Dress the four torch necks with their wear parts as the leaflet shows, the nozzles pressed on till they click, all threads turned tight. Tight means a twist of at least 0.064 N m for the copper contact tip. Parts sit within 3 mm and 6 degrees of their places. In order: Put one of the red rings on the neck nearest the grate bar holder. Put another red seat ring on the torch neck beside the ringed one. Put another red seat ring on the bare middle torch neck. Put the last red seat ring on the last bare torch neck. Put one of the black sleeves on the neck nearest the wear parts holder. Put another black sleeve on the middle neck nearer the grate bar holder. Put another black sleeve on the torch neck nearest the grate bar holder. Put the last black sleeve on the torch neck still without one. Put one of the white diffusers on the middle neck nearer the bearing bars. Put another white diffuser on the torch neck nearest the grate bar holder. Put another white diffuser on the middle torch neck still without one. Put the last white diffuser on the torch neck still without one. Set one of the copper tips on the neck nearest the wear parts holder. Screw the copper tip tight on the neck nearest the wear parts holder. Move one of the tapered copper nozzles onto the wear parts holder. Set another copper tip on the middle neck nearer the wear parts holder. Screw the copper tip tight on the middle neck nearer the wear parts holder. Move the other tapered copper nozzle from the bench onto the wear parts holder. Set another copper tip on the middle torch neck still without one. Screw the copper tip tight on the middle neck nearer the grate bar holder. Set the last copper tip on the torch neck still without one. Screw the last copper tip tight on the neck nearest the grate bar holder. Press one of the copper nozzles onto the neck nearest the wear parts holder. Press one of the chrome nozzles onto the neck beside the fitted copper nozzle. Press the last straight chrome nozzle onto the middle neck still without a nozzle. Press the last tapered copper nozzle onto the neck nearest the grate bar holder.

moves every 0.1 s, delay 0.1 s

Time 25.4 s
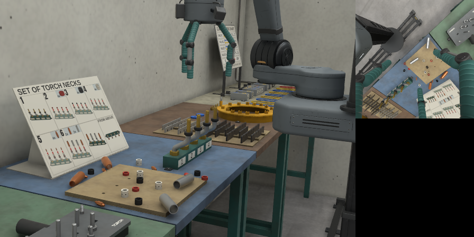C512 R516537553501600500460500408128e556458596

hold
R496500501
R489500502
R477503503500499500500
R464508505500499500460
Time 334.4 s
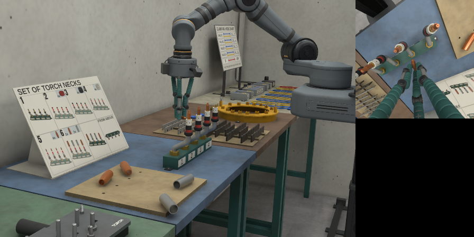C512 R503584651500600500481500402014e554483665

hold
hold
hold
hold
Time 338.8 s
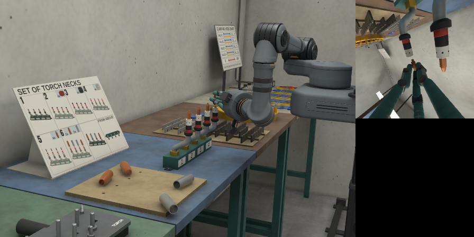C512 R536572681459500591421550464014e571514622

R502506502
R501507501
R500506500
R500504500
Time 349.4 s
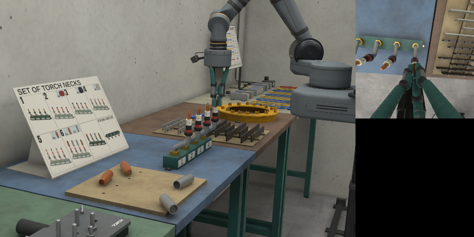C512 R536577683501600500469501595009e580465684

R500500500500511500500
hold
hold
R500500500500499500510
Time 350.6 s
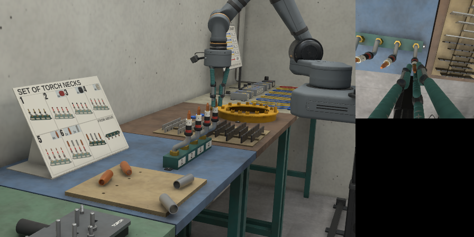C512 R536577683501600500447501585017e580465684

R500500500500447500500
R500500500500447500500
R500500500500447500500e501503501
R500500500500447500500
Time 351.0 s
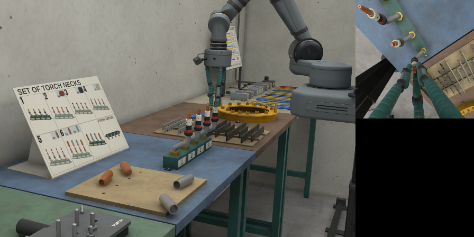C512 R536577683500600500402500520017e580465684

R501499500500447500500
R500500500499447499500
R499500500499447499500
R500500500500447500500
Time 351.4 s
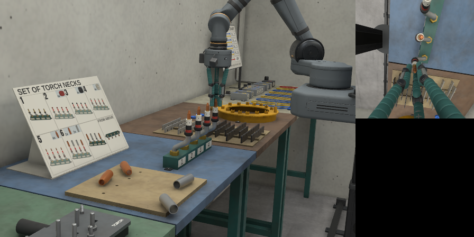C512 R536577683501600500418500443017e581465684

R501500500500447500500
R500500499500447500500
R499500500500447500500
R500500500500447500500
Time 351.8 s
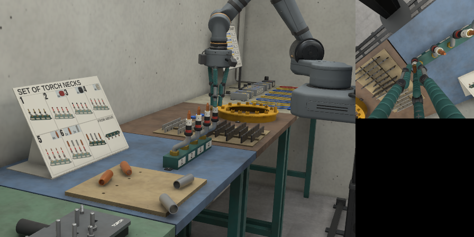C512 R536577683500600500484500401017e581465684

R500500500500447500500
R500500500500447499500
R500500500500447499500
R499500500500447500500
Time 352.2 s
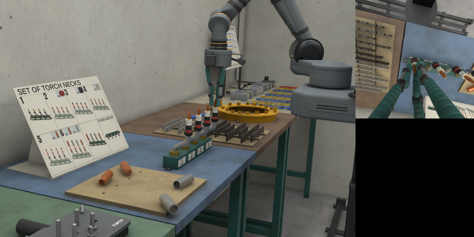C512 R536577683501600500560500420017e581465684

R500500500500447500500
R501500500500447500500e502502501
R500500500500447499500
R500500500500447499500
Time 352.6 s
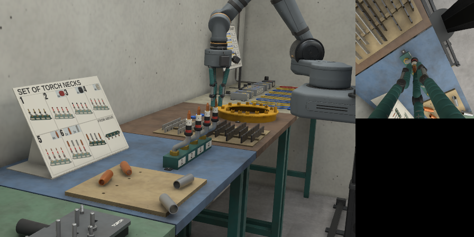C512 R536577683500600500599500488017e581465684

R500500500500447500500
R500500500499451500500
R501500500500470500500
R500500500500490500500
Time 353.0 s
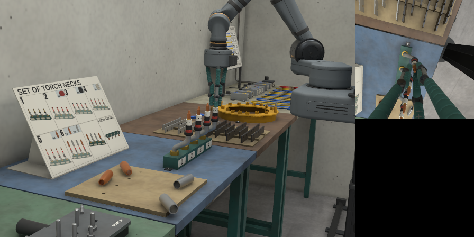C512 R536577683501600499582500558017e581465684

R500500500500498500500
hold
hold
R500500500500500500483
hold
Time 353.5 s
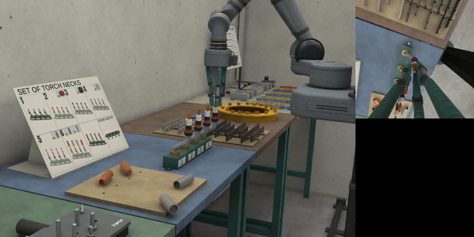C512 R536577683501600499579500561017e581465684

hold
hold
hold
hold
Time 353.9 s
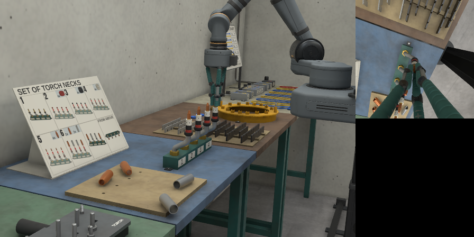C512 R536577683501600499579500561009e581465684

R500500500500504500500
R500500500500523500500
R500500500500543500500
R500500500500551500500
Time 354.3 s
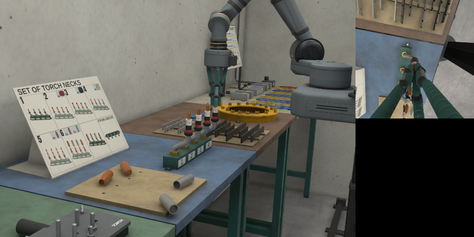C512 R536577683500600500591500541009e581465684

R500500500500552500500e501502501
R500500500500553500500
R500500500500553500500
R500500500500553500500
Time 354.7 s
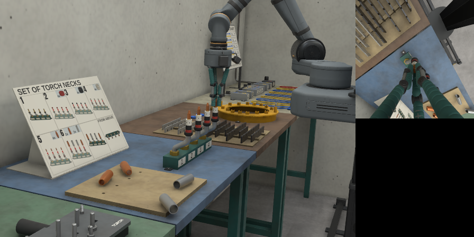C512 R536577683500600500593500463009e581465684

R500500500500553500500
R500500500500553500500
R500500500500553500500
R500500500500553500500
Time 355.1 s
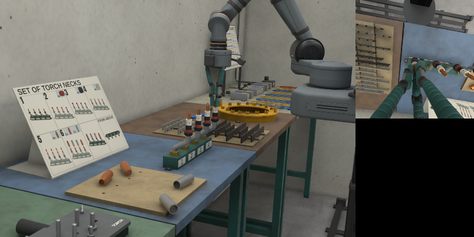C512 R536577683501600500538499407009e581465684

R500500500500553500500
R500500500500553500500e502502501
R500500500500553500500
R500500500500553500500
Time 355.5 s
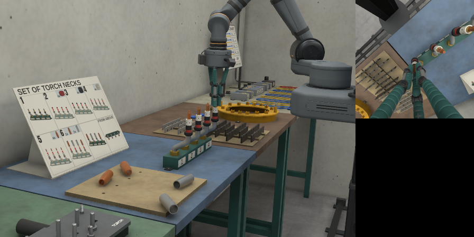C512 R536577683501600500459500409009e581465684

R500500500500553500500
R500500500501553500500
R500500500501553500500
R500500500500553500500
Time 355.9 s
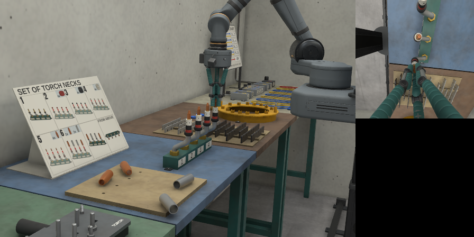C512 R536578683501600500406501466009e580465684

R500500500500553500500
R500500500500553500500
R500500500500553500500e501501501
R500500500501553500500
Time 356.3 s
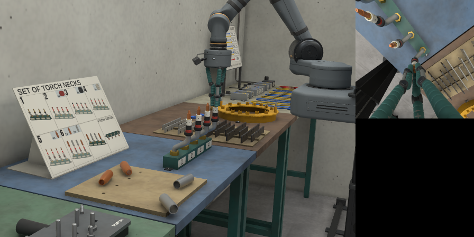C512 R536578683501600499410501544009e580465684

R500500500501553500500
R500500500500552500500
R500500500500549500500
R500500500500531500500
